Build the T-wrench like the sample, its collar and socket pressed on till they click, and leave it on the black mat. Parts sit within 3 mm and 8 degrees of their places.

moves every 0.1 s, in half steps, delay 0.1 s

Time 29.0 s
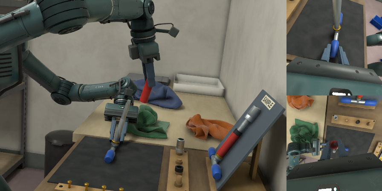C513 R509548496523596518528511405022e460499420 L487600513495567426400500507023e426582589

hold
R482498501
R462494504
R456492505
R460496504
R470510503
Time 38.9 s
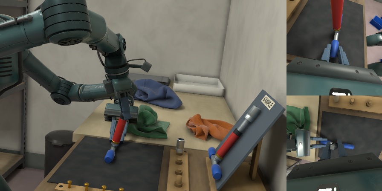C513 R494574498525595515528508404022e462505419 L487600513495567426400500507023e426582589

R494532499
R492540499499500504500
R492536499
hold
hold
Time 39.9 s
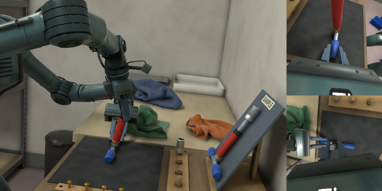C513 R493575498524596516528509404022e462506419 L487600513495567426400500507023e426583590

hold
hold
hold
R500498500500500500525
R502500500
R516498501 L500500500
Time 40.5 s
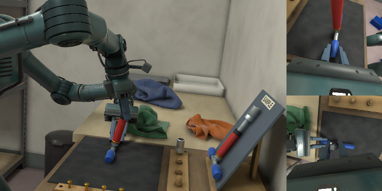C513 R494575498525596516528508404029e462505419 L487600513495567426400500507023e426582590

R533494505498500498500
R552490508499500496500
R570492507499500494500e508506525
R584502507499502492500e511512531
R590514506500502490500e513520532
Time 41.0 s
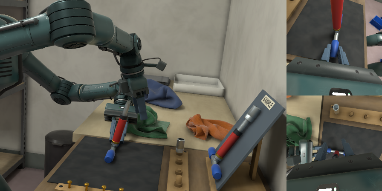C513 R507573500528595514528506404046e464506423 L487600513495567426400500507023e426582590

R590530504500500488500
R587540502500500486500
R578548504498502486500
R568548505498502486500
R552540508500502486500
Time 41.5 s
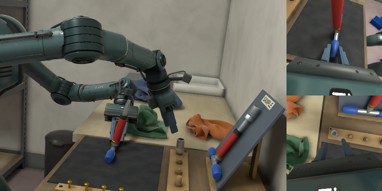C513 R530583501538592513527502404046e468515432 L487600513495567426400500507023e426583590

R535530506500502488500
R517518503
hold
hold
hold
hold
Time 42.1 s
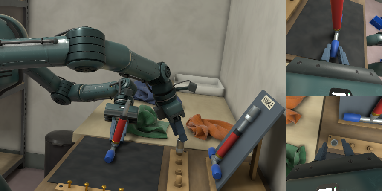C513 R537588502544589512527500404046e469520437 L487600513495567426400500507023e426583590

R504518501500500500492
R507536503
R507538505498500500500
R507528503
R502516502
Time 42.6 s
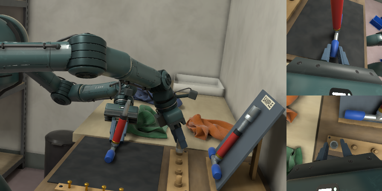C513 R538595503544589512527499404038e470524439 L487600513495567426400500507023e426583590

hold
hold
R500500500500500500462
hold
hold
hold
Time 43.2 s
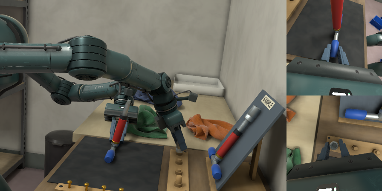C513 R538596503544589511526499404026e470525440 L487600513495567426400500507023e426583590

hold
hold
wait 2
R498474498
R494448499500498502500
R479428495501498506500
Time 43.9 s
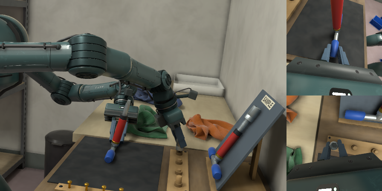C513 R538592503544589512527499404023e470524439 L487600513495567426400500507023e426583590

R460422492502500510500
R445424489502500512500
R436428490502498512500e484446464
R427434490500498514500
R423436490500498514500
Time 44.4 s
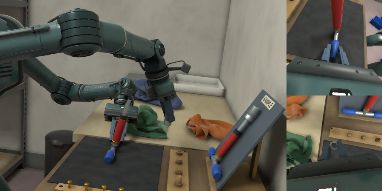C513 R525572500535593513528503404023e467511431 L487600513495567426400500507023e426582590

R427440488502498514500
R437446486502500514500
R449456488500500510500
R462468492499500506500
R481484495501500504500
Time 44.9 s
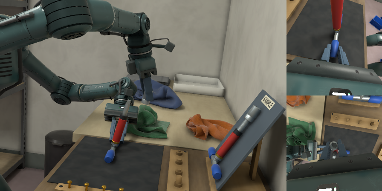C513 R507558497525596515528507404023e462502422 L487600513495567426400500507023e426582589

hold
R500500500
hold
hold
R482498501
R466498502
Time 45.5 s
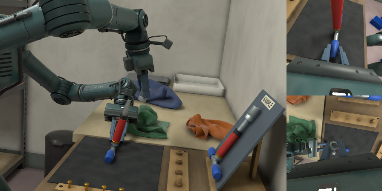C513 R506557497524596515528508404023e461501421 L487600513495567426400500507023e426582589

R462496502
R466498503
R476506502
R486514502
R492518501
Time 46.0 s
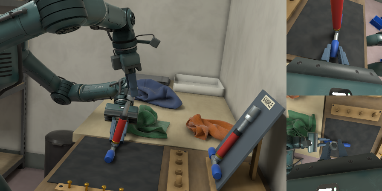C513 R497557497524596515528508404023e459499418 L487600513495567426400500507023e426582589

R494518501
hold
R498510498
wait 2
R498514498
R496520499
